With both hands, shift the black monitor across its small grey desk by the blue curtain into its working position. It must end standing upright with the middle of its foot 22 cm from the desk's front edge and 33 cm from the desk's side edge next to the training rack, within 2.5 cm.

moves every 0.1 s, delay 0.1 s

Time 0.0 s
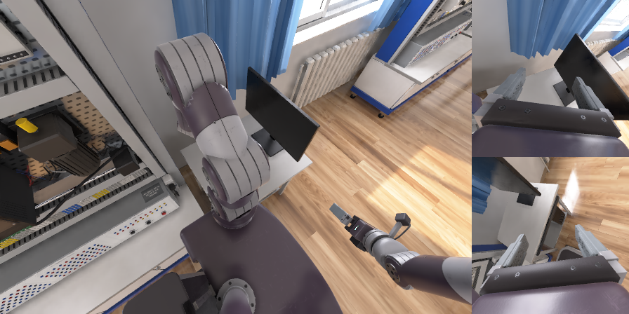C559 R592659291499573568585536462094e578550237 L474632391514549586598479496094e483543313

R500500499 L500499499
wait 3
R500499500 L502499500
R500498507501498499500 L508500504498500501500
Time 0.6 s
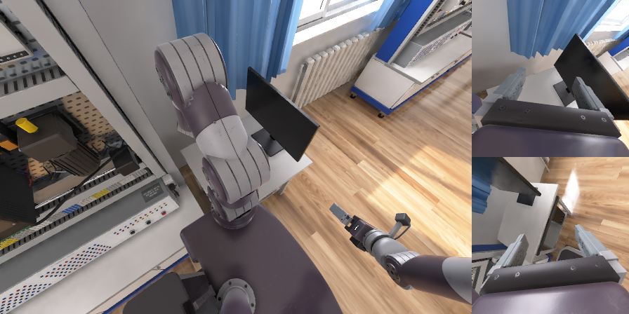C559 R592659291499573568585536462094e578550237 L474632391514549586598479496094e483543314

R500497517502495498500 L515502509495499501500
R501495529503491496500 L526504516491498502500
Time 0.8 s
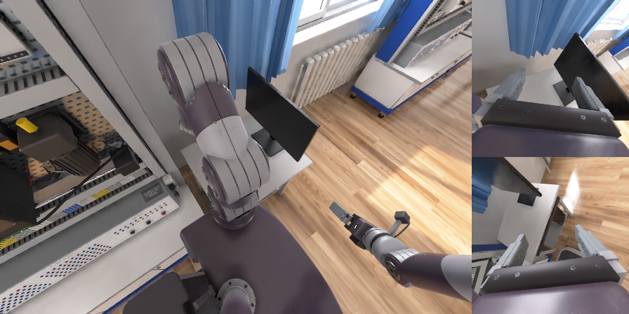C559 R592658292499573569586536463094e578550238 L475632392514550585598479496094e483543314

R502492540504489495500 L536504522489498504500
R501491545505488494500 L541504525488497504500
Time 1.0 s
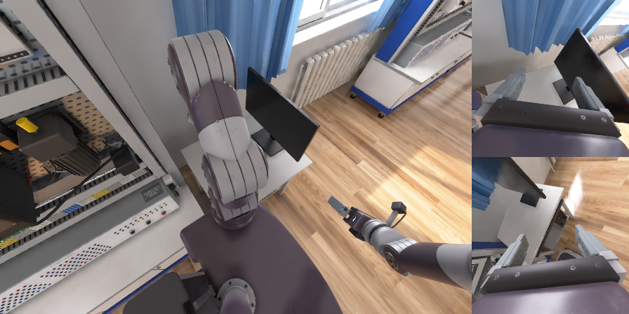C559 R592657300496571570590534471094e578551241 L482633397512557581598481499094e487542315

R501491544505488494500 L540503524489495504500
R501492536504489495500 L534501519491495503500
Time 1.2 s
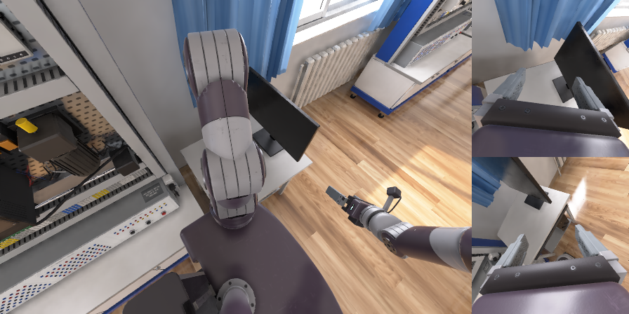C559 R592656309492569572593531480094e578552244 L490635402508564576599484504094e491542316

R500493527503492496500 L528501513493497501500
R500493523503493497500 L523500511495498501500
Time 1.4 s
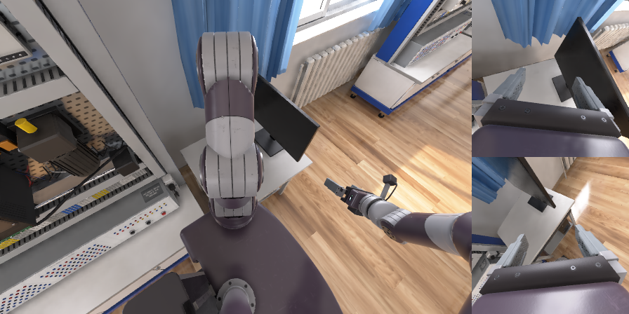C559 R592654317489568573595528488094e578553248 L497635406504569572599486508094e495543318

R500493524504493497500 L523500512496496502500
R501492532504491496500e504507515 L531500517495494503500e514542489
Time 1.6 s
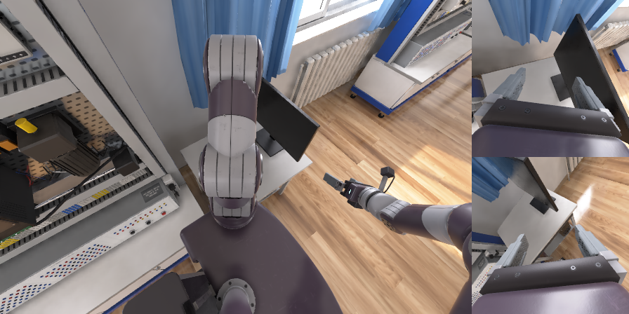C559 R592653322487567573596526493094e579554250 L502636409502571570599487510094e498545319

R501491541505489494500e501506508 L538502523494491505500e520545495
R501491543505487494500e497510506 L534497528496485511500e527542505
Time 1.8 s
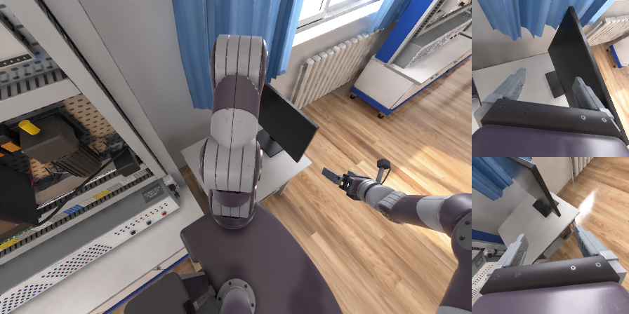C559 R592653329484566574597523501094e580556254 L510639411507576565598484509094e500545323

R501487544506487494500 L535488534499483510500e532524527
R501492545505487494500 L540498530498487505500e532521534
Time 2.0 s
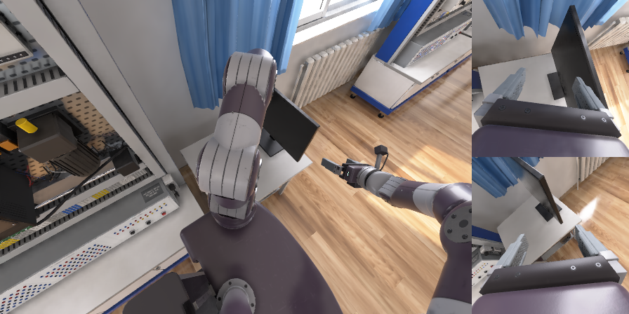C559 R592649339480564574598518511094e580559257 L517636419491577563597493522094e505554324

R500492547505487494500e504510515 L541503528497489502500e531522534
R499493545505487494500 L539505528497489501500
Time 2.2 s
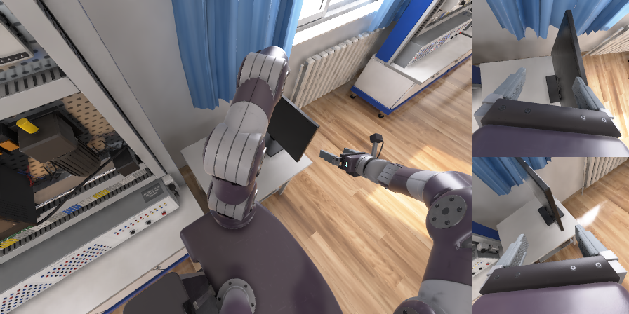C559 R592649349475562574597514521094e581563262 L526638425484579560595496530094e511559331

R497496544506488494500 L537507527498490501500
R496499540506489494500 L532509526499491501500
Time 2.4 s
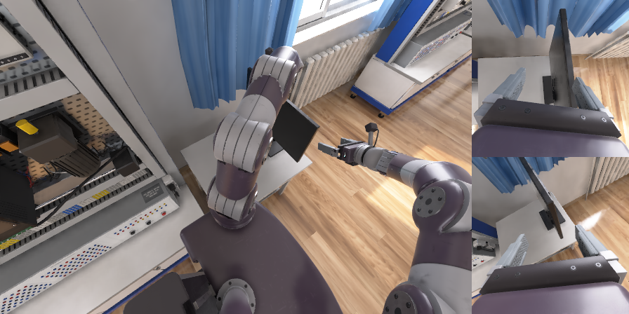C559 R591648358471561574595509530094e582568266 L534639431479580556593498538094e518564337

R495501534505490495500 L525512524499492501500
R495503524503493497500 L515512517499494500500
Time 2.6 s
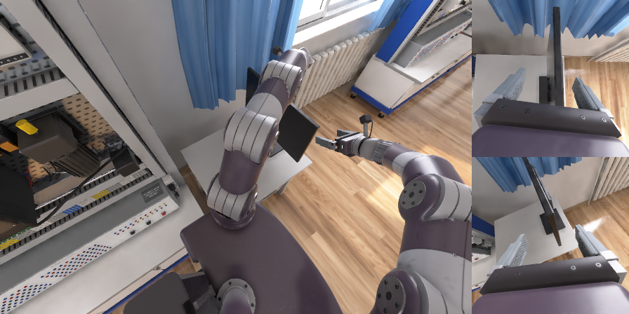C559 R590649367467560573592504538094e582574272 L540641436474581553590500544094e524572344

R496503514503496498500 L505510510500497500500
L500504504
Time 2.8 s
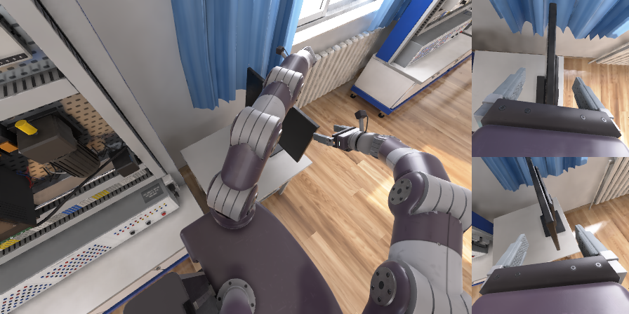C559 R589650371465559572591502543094e582579275 L543644439472581551588501548094e528579349

L499500500501500500500
R499498497500500500500
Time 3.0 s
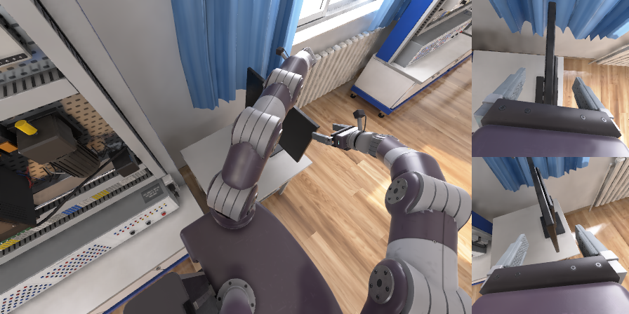C559 R589650372465559573590500543094e583580276 L543645440472581551588500548094e529581350

R500499499 L500499498
hold
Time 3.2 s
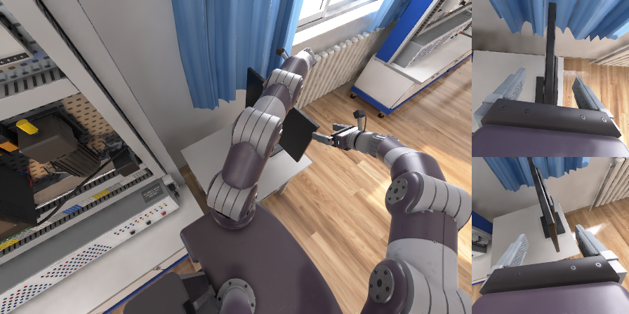C559 R589650372465559573590500544094e583580276 L543645441471581552588500548094e529581351

hold
hold
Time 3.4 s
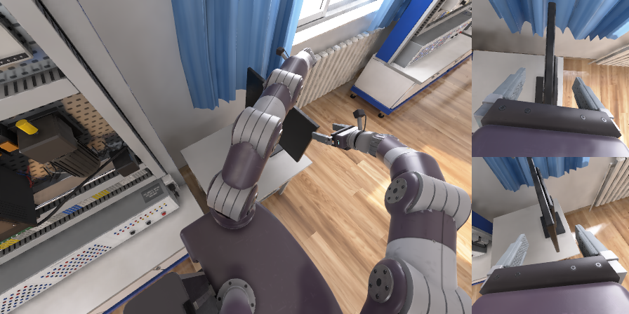C559 R589650372465559573590501544094e583581276 L543645441472581552588500548094e529581351

hold
R499498497 L499497497
R499498496 L499497496
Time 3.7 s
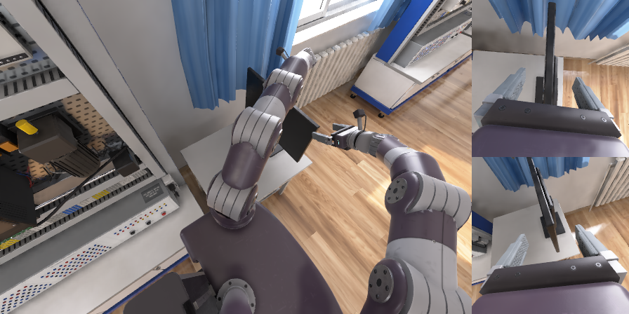C559 R589650372465559573590500544094e583581276 L543645441472581552588500548094e529581350

hold
R500498498 L499498497
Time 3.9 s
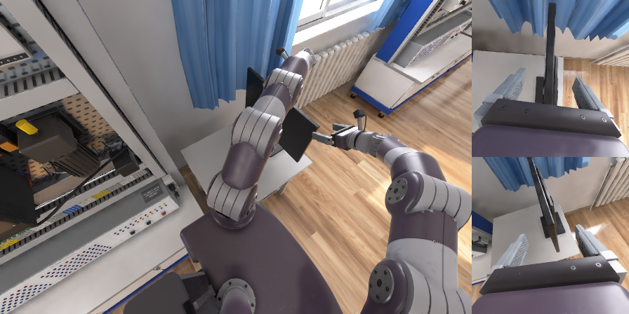C559 R589649372465559573590500544094e583580276 L543645440472581552588500548094e529581350

hold
hold
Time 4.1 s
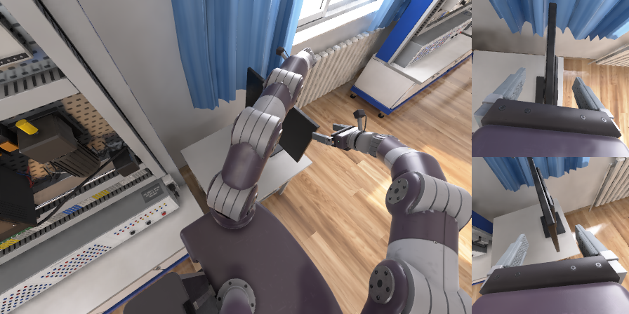C559 R589649372465559573590500543094e583580276 L543645440472581552588500548094e529581350

R496505505 L496507502
R492512513 L493515507
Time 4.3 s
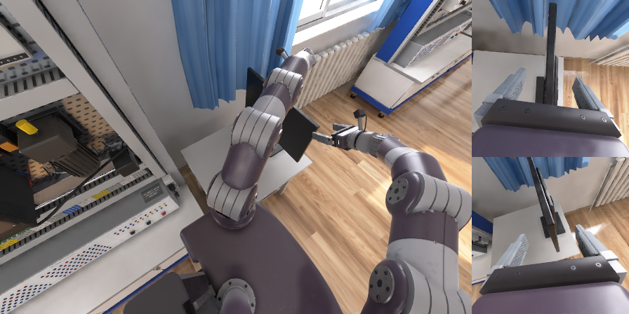C559 R589649372465559573590500543094e583580276 L543644440472581552588500548094e529580350

R488519521 L491524512
R486522525501500500486 L490527516500499500486
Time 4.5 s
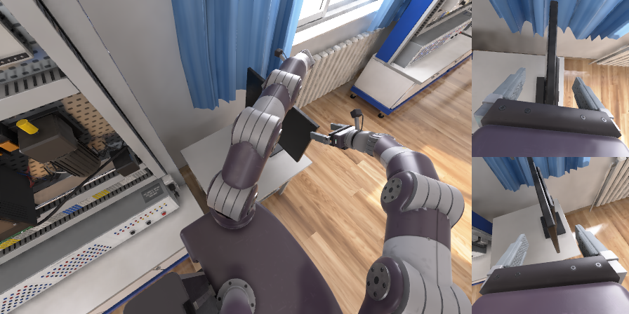C559 R587652375464559573590500544094e582584278 L541648442471581551588500548094e528583352

R486521524 L490527515
R489516520501500500472 L491522512501500500460
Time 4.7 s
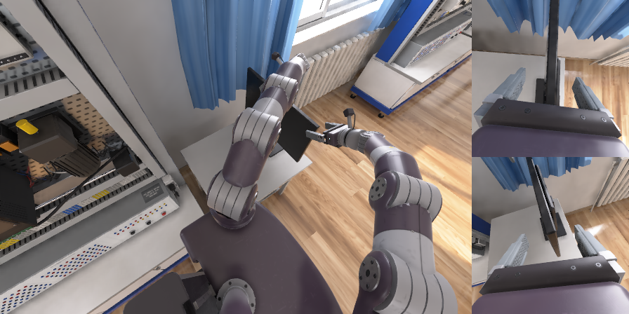C559 R585657380464559572590501544080e581591281 L539654445471581551588501548092e528589355

R493510513 L494513507
R496506507 L496507503
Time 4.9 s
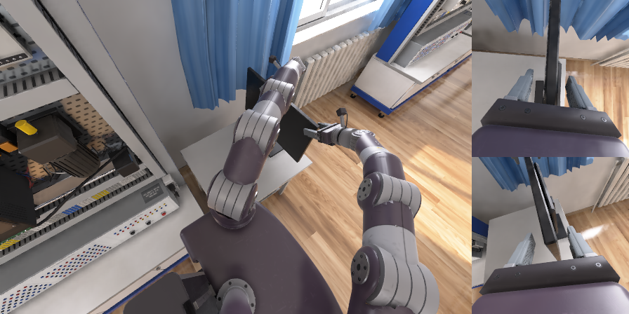C559 R582661385464559572590501544052e580597283 L537659448471581551587501549052e527594356

R497502502
hold
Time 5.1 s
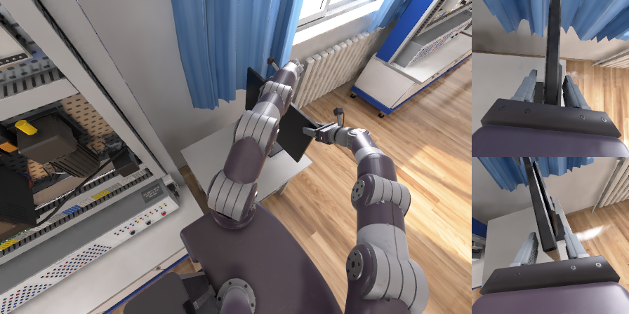C559 R581662387464559572590501544052e579601285 L537661449471581551587501549052e527596357

L500498499500500499500
R500499498500500500460 L500499498500500499460
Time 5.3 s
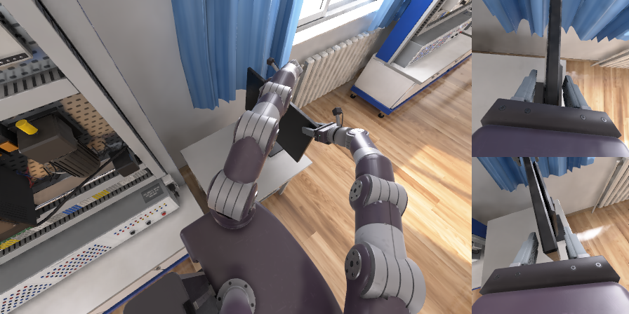C559 R581663387464559573590500544052e579602285 L537661450471581552587500548052e527596358

R500498498500500500460 L499498498500500500460
R500498498500500500460 L499498498500500500466
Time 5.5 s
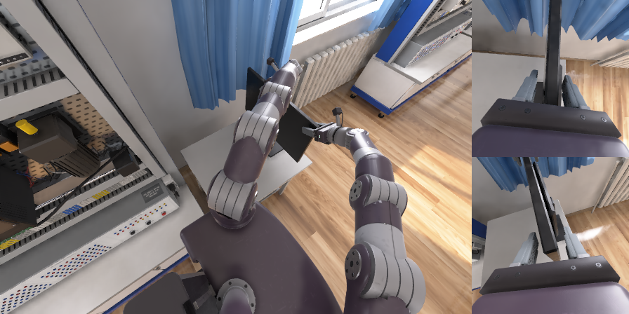C559 R581663387464559573590500544050e579602285 L537661450472581551587500548035e527596358

R501498498500501500471
R502497499 L499497498
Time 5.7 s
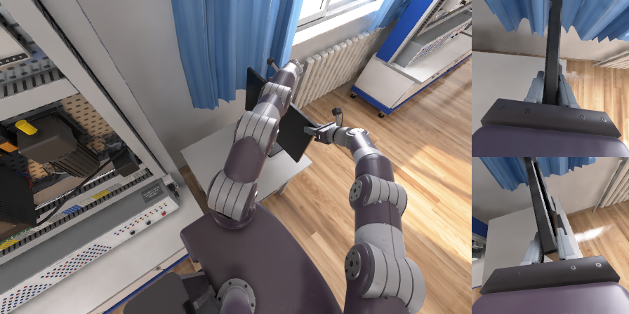C559 R580663387462559572589501546028e579602285 L537661449470581550587501550027e527597358

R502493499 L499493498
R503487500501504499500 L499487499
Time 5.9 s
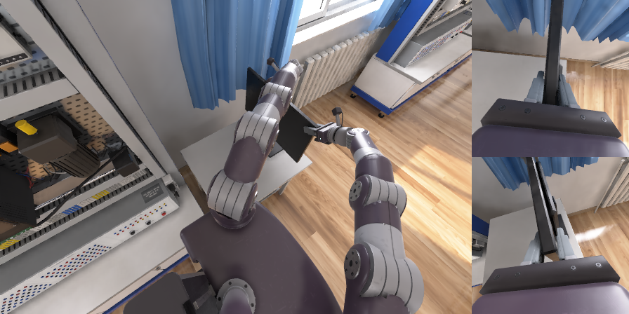C559 R580663387462559571588501547027e579603285 L536661449470581550586501551027e527597358

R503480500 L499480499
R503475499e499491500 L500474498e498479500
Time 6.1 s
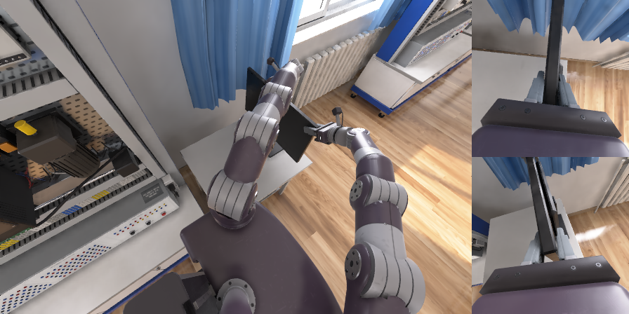C559 R580662386461559571588501547027e579602284 L536661449469581549586502551026e527597357

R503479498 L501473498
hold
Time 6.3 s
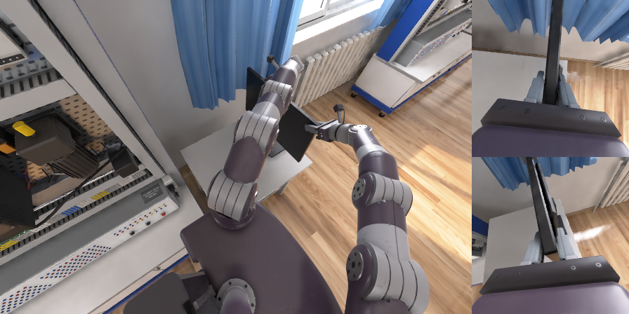C559 R581658386464560571589500545030e578598282 L536657449470581550587501550028e527593356

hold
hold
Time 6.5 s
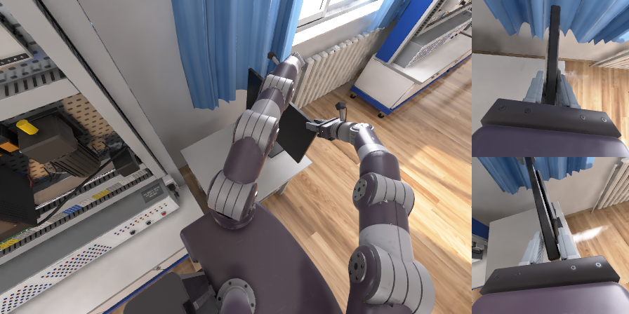C559 R581656388464559573590500544033e579598285 L537654450472581551587500549030e527590358

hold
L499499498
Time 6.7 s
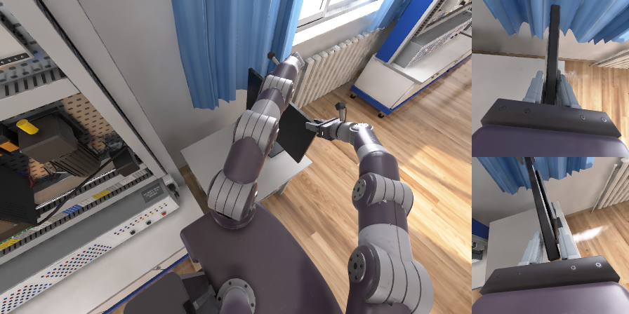C559 R581656388464559573590500544033e578598284 L537655450472581551587500549030e527591358

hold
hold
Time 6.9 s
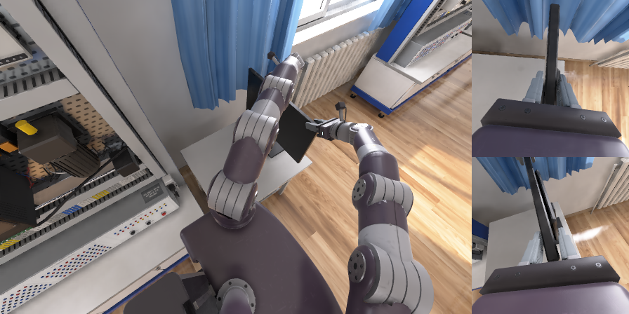C559 R581656388464559573590500544033e578598284 L537655450472581551587500548030e527591358

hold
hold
